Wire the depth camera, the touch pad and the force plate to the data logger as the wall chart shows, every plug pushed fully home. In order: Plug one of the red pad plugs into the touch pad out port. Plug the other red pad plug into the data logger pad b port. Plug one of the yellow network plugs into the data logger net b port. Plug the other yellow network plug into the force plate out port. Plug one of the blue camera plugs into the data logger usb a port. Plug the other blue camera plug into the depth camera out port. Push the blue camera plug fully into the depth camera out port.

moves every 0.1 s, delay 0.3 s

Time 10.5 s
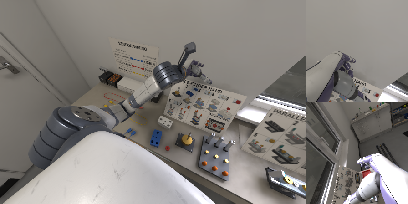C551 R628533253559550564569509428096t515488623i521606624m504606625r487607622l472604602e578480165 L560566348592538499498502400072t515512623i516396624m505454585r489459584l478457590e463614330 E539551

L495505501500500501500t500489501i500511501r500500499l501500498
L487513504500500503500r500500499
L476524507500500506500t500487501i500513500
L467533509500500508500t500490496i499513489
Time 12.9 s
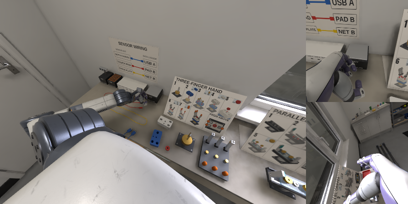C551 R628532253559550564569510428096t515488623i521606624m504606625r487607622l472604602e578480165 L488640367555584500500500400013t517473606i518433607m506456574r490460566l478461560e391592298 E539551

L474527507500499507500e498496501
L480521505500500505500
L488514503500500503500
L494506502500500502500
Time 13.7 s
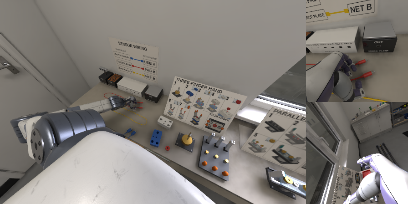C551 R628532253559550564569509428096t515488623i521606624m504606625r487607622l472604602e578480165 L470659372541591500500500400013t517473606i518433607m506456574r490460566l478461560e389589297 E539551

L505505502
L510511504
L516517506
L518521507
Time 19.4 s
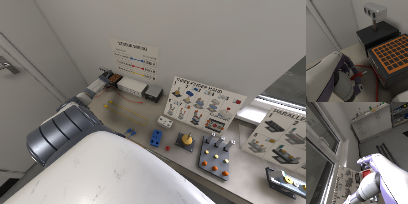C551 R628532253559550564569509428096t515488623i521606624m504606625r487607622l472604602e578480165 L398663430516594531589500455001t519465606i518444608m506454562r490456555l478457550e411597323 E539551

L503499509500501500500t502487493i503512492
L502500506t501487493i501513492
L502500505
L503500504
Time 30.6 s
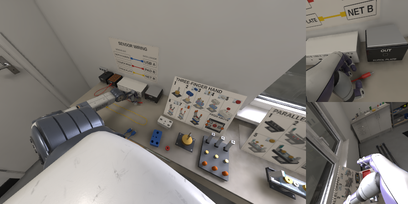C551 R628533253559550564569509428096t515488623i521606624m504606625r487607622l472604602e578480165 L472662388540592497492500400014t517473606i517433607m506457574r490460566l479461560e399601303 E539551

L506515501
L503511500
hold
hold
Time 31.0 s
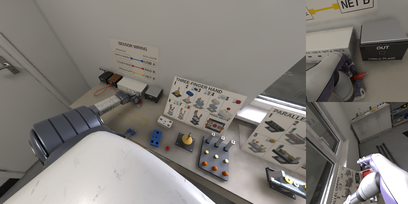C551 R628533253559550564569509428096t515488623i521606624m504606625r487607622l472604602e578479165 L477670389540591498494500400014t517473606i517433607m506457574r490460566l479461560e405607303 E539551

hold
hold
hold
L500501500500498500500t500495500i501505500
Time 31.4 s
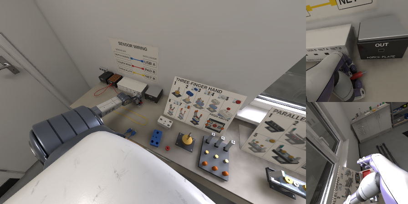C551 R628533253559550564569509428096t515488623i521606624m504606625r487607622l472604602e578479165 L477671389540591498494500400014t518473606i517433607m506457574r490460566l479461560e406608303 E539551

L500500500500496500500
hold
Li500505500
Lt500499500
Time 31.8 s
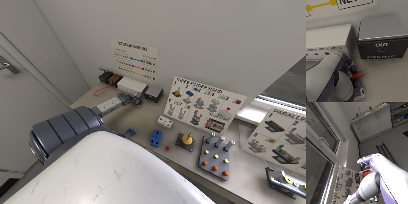C551 R628533253559550564569509428096t515488623i521606624m504606625r487607622l472604602e578480165 L477672389540591498496500400009t518470606i518436608m507457574r490460566l479461560e406609302 E539551

Lt500498500i500505500
Lt500497500i501505500
Lt500496500i501505500
L500497500t500497498i501504498l500500499
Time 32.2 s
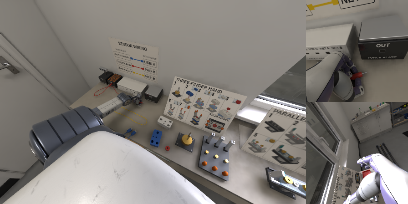C551 R628533253559550564569509428096t515488623i521606624m504606625r487607622l472604602e578480165 L477671389540591499498500400004t518468606i518441608m507457574r490460566l479461560e407609301 E539551

L499493500500499500500t501488493i502511492m500500498r500500498l500500498
L497483501500496500500t503480487i504518486m500500497r500500497l501500497
L494474503500493500500t503478486i505519485m500500497e494496497
L485468506500488500500t503477486i505521486m500500497r500500497l501499497
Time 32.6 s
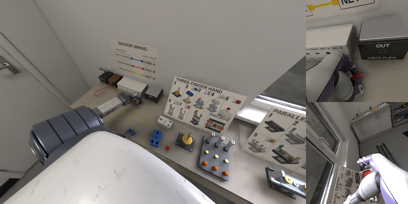C551 R628533253559550564569509428096t515488623i521606624m504606625r487607622l472604602e578480165 L477670389540591499498500400001t518466606i519443607m507457573r490460565l479461559e406609301 E539551

L475470509500483500500t502479488i504520487m500500497r500500497
L469479510500480500500t501484491i503516490m500500497l500500498
L469489509500480500500t501486492i503515491m500500497r500500497l500500498
L469496509500480500500t501483490i503517489m500500497l500500498
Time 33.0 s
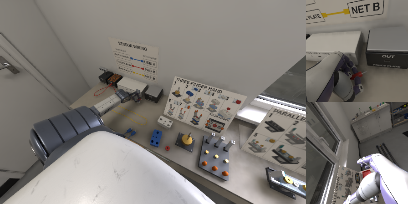C551 R628532253559550564569509428096t515488623i521606624m504606625r487607622l472604602e578480165 L472660392540591505513500401000t518465606i519444608m507456569r491460562l479460555e404608299 E539551

L469497508500480500500t502481488i504519487m500500497r500499497l500499498
L469497508500480500500t502480487i504519486m500500497l500499498
L469497508500480500500t503479486i505520485
L470498508500480500500t503478485i505521484m500499498r499499499l500499498e509508497
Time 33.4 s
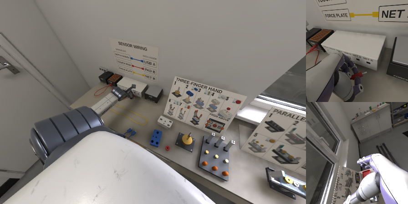C551 R628532253559550564569509428096t515488623i521606624m504606625r487607622l472604602e578480165 L460657395538591515538500408000t518465606i519444608m507456566r491460559l479460553e407612294 E539551

L470498508500479500500t503480487i505520486r499499499e509507499
L469497508500479501500t502482489i504518488m500499499
L470498509500480501500t501486492i503514491m500499498r500499498l500499499
L471503514499480501500t500491495i502510494m500499499
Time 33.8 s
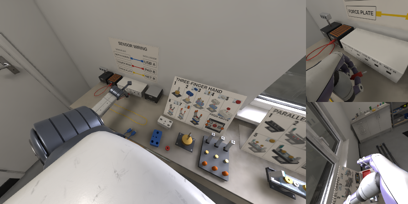C551 R628532253559550564569510428096t515488623i521606624m504606625r487607622l472604602e578480165 L449656398534591524558499419000t518464606i519444608m507456563r490459557l478458551e409615292 E539551

L472510519498480502500t500489494i502512493r500499499
L476515524497482502500t501488493i503513492r500499500
L481518524497485503500t501485491i502515490m500500501l500501501
L486515521497489502500t503482490i501516489
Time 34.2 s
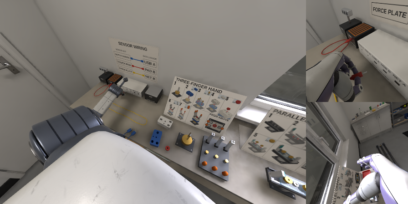C551 R628533253559550564569509428096t515488623i521606624m504606625r487607622l472604602e578480166 L436657404524592531580499440001t518465606i520444608m507455562r490458555l478457550e415619296 E539551

L490511515498492502500t503480488i503518487
L495506508t503478486i504520485
L498502503500498501500t503480488i504519487
Lt503485491i503515490m500500499l500499499
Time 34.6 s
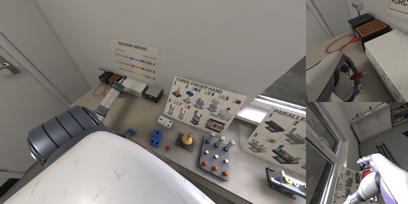C551 R628533253559550564569509428096t515488623i521606624m504606625r487607622l472604602e578479165 L430663412517594531589499454001t517465606i519444608m507455562r490457556l478458551e422619304 E539551

Lt502489494i502511493r499499499
Lt502490495i502510494
L501500501l501500500
L501500505500499500500m500500501
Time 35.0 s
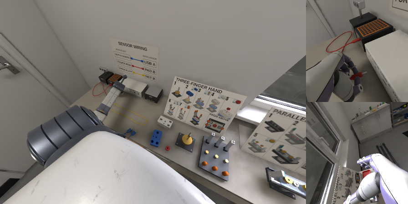C551 R628533253559550564569509428096t515488623i521606624m504606625r487607622l472604602e578479165 L429663413516594531589500455001t518465606i519444608m507454562r490457555l477458550e423619305 E539551

L502500508e503497510
L503500511499499500500r500500501e504496513
L504501511499499500500
L504500510
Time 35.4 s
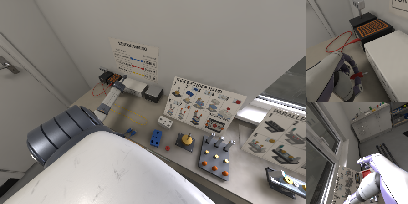C551 R628533253559550564569509428096t515488623i521606624m504606625r487607622l472604602e578480165 L430663415515594531590500456001t518465606i521444608m507455562r489456555l478457550e424619307 E539551

L503501507500499500500
L502500506
L502500504
L502500504
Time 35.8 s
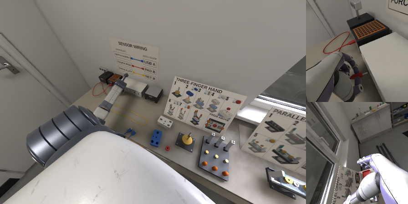C551 R628532253559550564569509428096t515488623i521606624m504606625r487607622l472604602e578480165 L431663418515594531590500457001t518465606i521444608m507454563r490456556l478458550e426618311 E539551

L502500504
L502500504t503487493i500513492l500501501
L503500504t504485491i500515490
Lt505482490i501517489
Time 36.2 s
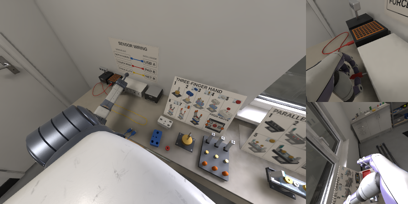C551 R628532253559550564569509428096t515488623i521606624m504606625r487607622l472604602e578480166 L431664420515594531591500457001t517465606i521444608m507454563r490456556l478458550e427618313 E539551

Lt506480488i503518487
Lt506478486i504520485
Lt506477485
hold
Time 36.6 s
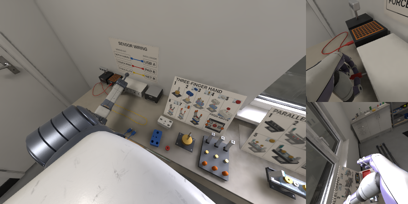C551 R628532253559550564569510428096t515488623i521606624m504606625r487607622l472604602e578480166 L432664420515594531590500457001t516465606i520444608m507454563r490456556l478458551e428618313 E539551

hold
L500499501
L498499498
L497499495
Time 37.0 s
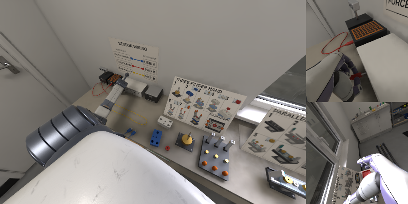C551 R628532253559550564569510428096t515488623i521606624m504606625r487607622l472604602e578480166 L432664420515594531590500457001t516465606i519444607m507454563r490456556l478458551e428618313 E539551

L497500493
L498500495t503482489i504517488r500500499l501499499
Lt503486493i503514492m500500498r500500498l500499499
Lt502490496i502510495
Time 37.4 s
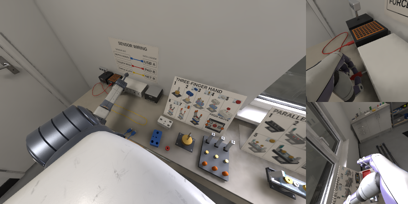C551 R628532253559550564569509428096t515488623i521606624m504606625r487607622l472604602e578480165 L431663418515594531590500457000t519464605i519444607m507454563r490456556l478458551e427618311 E539551

Lm500500499
Lt501490495i502510494m500500501r500500501
hold
L500500499500501500500
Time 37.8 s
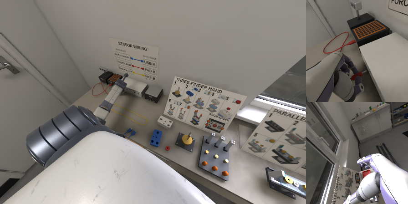C551 R628532253559550564569509428096t515488623i521606624m504606625r487607622l472604602e578480165 L431663418515594531590500457001t520465606i519444608m507454561r490456555l477457550e426618311 E539551

L500500500500504501500
L501501501500506502500
L501501501500506502500
L501500502500504501500
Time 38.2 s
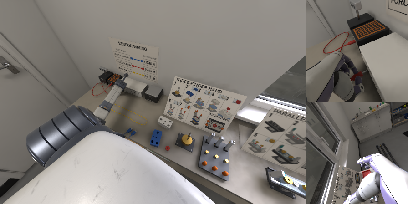C551 R628532253559550564569509428096t515488623i521606624m504606625r487607622l472604602e578480165 L431663418515594531590500457001t520465606i518444608m507454562r490457556l477457550e426618311 E539551

L502499503
L502499504500501500500
L502500504
L502500504
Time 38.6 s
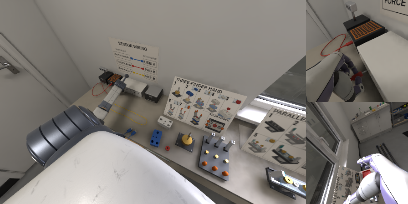C551 R628532253559550564569509428096t515488623i521606624m504606625r487607622l472604602e578480165 L431664418515594530587502450001t520465606i519444608m507454562r490456556l477457550e425618310 E539551

L502501503
L501500503
hold
Lt500489495i502512493l501501501
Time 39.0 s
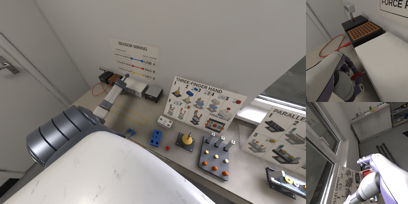C551 R628532253559550564569509428096t515488623i521606624m504606625r487607622l472604602e578480165 L432664420515594530587502450001t520465606i519444608m507454562r490456556l477457550e426617312 E539551

Lt501486493i503514491
Lt501484491i502516488
Lt501482490i500519485
Lt502483491i502517488
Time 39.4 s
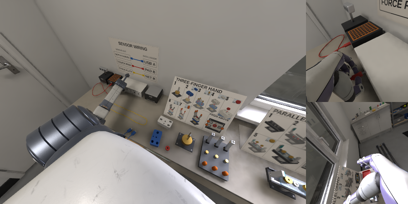C551 R628532253559550564569509428096t515488623i521606624m504606625r487607622l472604602e578480165 L432664420515594530587502450001t520465606i522443609m507454562r490457556l478458551e426617312 E539551

L501500500t502485492i503516489
L501500500499500500500t503481489i504519486
L501499500496497502500t503480488i504519485
L501497500492494504500
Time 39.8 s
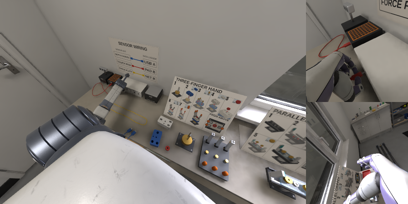C551 R628532253559550564569509428096t515488623i521606624m504606625r487607622l472604602e578480165 L432664420515594530587501450001t519465606i519444608m507454562r490457556l478458551e426617312 E539551

L502497502493495504500t503479488i505520485
L503498505t503478487i505521484
L504500508
L504500509
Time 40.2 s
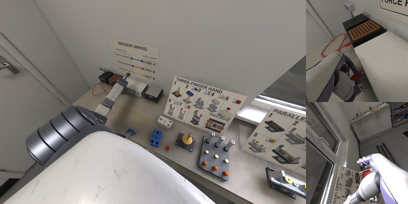C551 R628532253559550564569509428096t515488623i521606624m504606625r487607622l472604602e578480165 L432663420511596524589501454000t519465606i519444608m507454562r490457556l478458551e428617315 E539551

L504500509
L505500509
hold
L504500506
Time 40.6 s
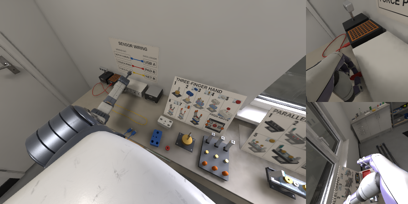C551 R628532253559550564569510428096t515488623i521606624m504606625r487607622l472604602e578480166 L433663422510597523589501455000t518464606i519444608m507454562r490457556l478458551e431616318 E539551

hold
hold
hold
L501500502
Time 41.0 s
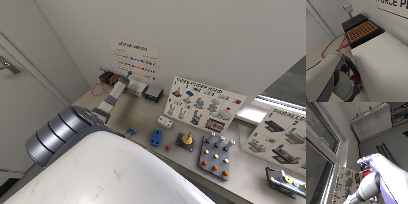C551 R628532253559550564569510428096t515488623i521606624m504606625r487607622l472604602e578480166 L434663423510597523589501455000t517464606i519444608m507454562r490457556l478458551e432616320 E539551

L499500499
L499500499
L499500499t503483490i504517488
Lt500494497i501506497
Lt499501500i500499500
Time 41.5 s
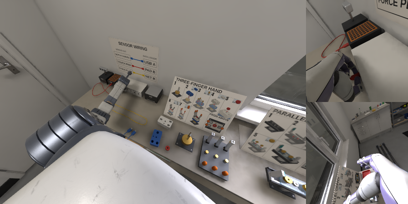C551 R628532253559550564569509428096t515488623i521606624m504606625r487607622l472604602e578480165 L433663422510597523589501455000t518464606i519444608m507454562r490457556l478458551e431616318 E539551

Lt499503500i499497500
Lt500505500i500495500
Lt499509500i499490499m500501505r500502503l501501504
Lt499508501m500501506r500501503l500501503
Lt499503501i499495500m500502508r500501505l501502506
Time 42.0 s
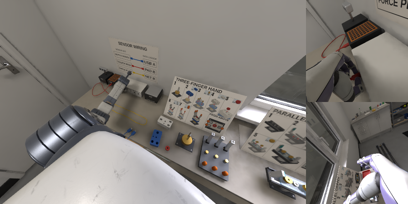C551 R628533253559550564569509428096t515488623i521606624m504606625r487607622l472604602e578480165 L433663422510597523589501455004t518467606i518441608m507454562r490457556l478458551e430616318 E539551

Lt500499500m500501507r500501503l500500503
Li500501501r500503504l500500503
Li500501500m500500503r500501504l500500502
Lr500501504
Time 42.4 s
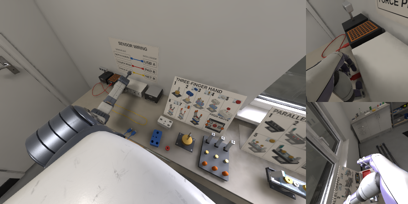C551 R628532253559550564569509428096t515488623i521606624m504606625r487607622l472604602e578480165 L433663422510597523589501455015t517474607i517432607m507456569r490458560l478460555e430616318 E539551

Lm500500501r500500502
Lr500500502l501500501
L499494497e494497499
L497482493
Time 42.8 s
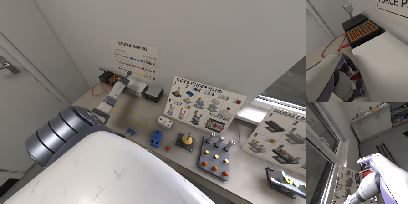C551 R628532253559550564569509428096t515488623i521606624m504606625r487607622l472604602e578480165 L433663422510597523589501455013t517473606i517433608m507457573r490460564l478460558e430616318 E539551

L493472486l500501501
L489470478
L487475474
L489482478
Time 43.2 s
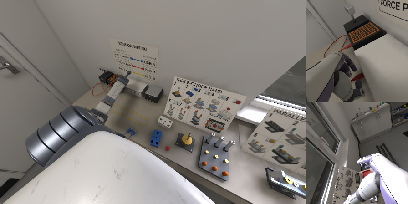C551 R628533253559550564569509428096t515488623i521606624m504606625r487607622l472604602e578480165 L432660420510597523589501455013t517473606i517433608m507457574r490460566l479460559e428615317 E539551

L493489486
L497495493
hold
L500500500
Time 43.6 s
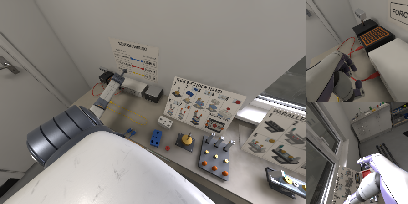C551 R628533253559550564569509428096t515488623i521606624m504606625r487607622l472604602e578480166 L428650411510597523589501455013t517473606i517433608m507457574r490460566l478461560e420615310 E539551

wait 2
Lt500502504i499496506
Lt500512514i497484515
Lt500527518i498470516
Lt499533513i499467509
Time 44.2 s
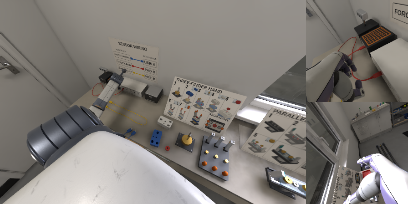C551 R628533253559550564569509428096t515488623i521606624m504606625r487607622l472604602e578480165 L427650411510597523589501455014t517473607i517432609m507457574r490460566l478461560e420615309 E539551

Lt500527503
Lt498514499i501491499
Lt498506499
hold
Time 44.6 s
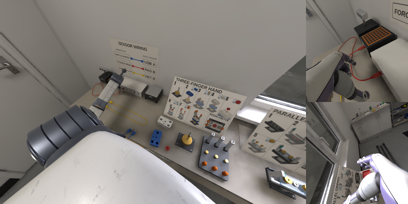C551 R628533253559550564569509428096t515488623i521606624m504606625r487607622l472604602e578480165 L427650411510597523589501455060t517503625i515399625m507457574r490460566l478461560e420615309 E539551

hold
L499500497501495500500t500495501i500505501
L499500494503491501500t500489501i500511501
L498500490505486501500t500485501i500513501
L498499488506483502500t500487500i500513500
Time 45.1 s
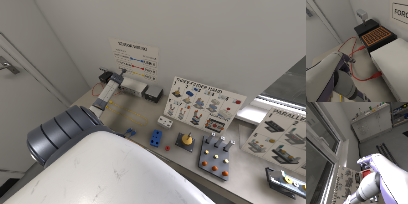C551 R628533253559550564569509428096t515488623i521606624m504606625r487607622l472604602e578479165 L427650411510597523589501455071t515512623i515395624m507457574r490460566l478461560e420616309 E539551

L497500487506481502500t500488500i500513500e510509496
L498500487506481502500t500487500i500513500e511508497
L497500487506480501500t500486500i500513500e512508497
L497500488506481501500t500488500i500512500
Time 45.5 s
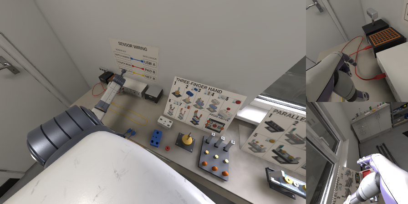C551 R628533253559550564569509428096t515488623i521606624m504606625r487607622l472604602e578480165 L426649407504595530596505473047t515496624i515411625m507457574r490460566l478461560e424619307 E539551

L497500488506481502500t500491500i500510500
L497500488506481502500t500493500i500504500
L498500487506480502500t500498500i500503500
L498500488506480502500i499500500
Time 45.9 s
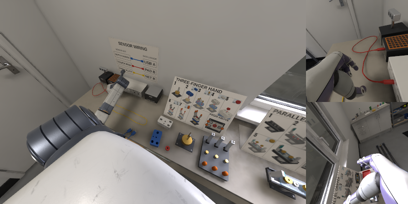C551 R628533253559550564569509428096t515488623i521606624m504606625r487607622l472604602e578479165 L425649403495593537600507495026t515482624i515425625m507457574r490460566l478461560e427621306 E539551

L498500488506481502500t500494499i500508499r500500499l501500499
L497500488506481502500t500499500i499500500l501500500
L497500488507481501500t500491498i501508498m500500499r500500498l501500499
L497500488507481501500t500501500i500498500m499500501r500500501l500500501
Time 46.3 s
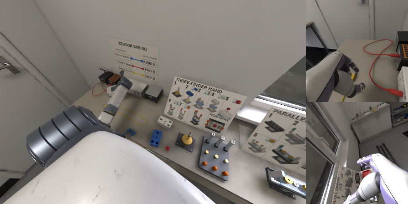C551 R628533253559550564569509428096t515488623i521606624m504606625r487607622l472604602e578479165 L423649398481589542596509525018t515477624i515430625m507457574r490460566l478461560e435625306 E539551

L497501488507481502500i500498501r500500501e524506501
L497501486506480502500t500504501l500500501e530507501
L497504484506480502500e532508498
L495505482506481502500e530507496
